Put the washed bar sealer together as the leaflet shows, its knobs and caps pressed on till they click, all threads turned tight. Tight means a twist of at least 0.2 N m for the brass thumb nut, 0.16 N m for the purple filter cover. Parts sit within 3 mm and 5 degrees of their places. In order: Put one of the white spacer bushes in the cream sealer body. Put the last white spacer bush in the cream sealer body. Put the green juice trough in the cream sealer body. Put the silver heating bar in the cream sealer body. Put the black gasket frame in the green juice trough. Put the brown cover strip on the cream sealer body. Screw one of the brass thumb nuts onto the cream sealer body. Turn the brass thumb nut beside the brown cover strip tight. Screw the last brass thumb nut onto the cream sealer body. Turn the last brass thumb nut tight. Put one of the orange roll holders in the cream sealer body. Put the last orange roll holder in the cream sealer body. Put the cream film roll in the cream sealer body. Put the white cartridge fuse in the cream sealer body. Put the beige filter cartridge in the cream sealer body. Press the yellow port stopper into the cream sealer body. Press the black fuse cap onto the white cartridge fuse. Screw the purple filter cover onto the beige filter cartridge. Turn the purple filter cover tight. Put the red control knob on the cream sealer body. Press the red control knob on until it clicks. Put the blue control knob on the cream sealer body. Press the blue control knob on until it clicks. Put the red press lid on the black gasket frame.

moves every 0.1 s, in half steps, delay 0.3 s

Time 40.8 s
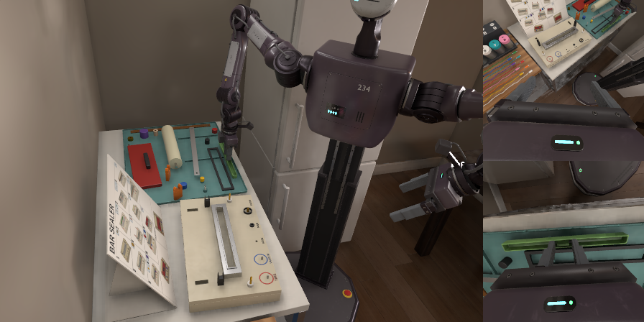C535 R499732587498600506528507404026e509593612 L599640413441574533548500588110e696591447

R502488500500500500494
R502468500
R499454496
R492452488
R479456471498502500500
R466460454e502496498
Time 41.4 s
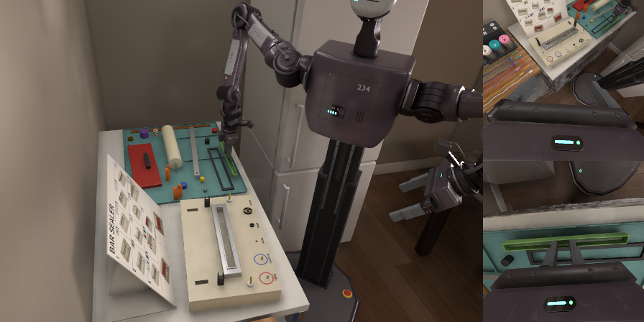C535 R499730587498600506528507404023e511590613 L599640414441574532548500588110e696591447

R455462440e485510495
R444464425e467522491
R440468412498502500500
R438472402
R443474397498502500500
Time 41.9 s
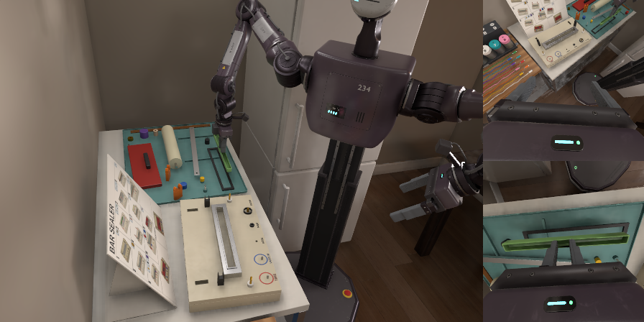C535 R492717577498600505528506404023e514586612 L600640413441574532548500588110e696591447

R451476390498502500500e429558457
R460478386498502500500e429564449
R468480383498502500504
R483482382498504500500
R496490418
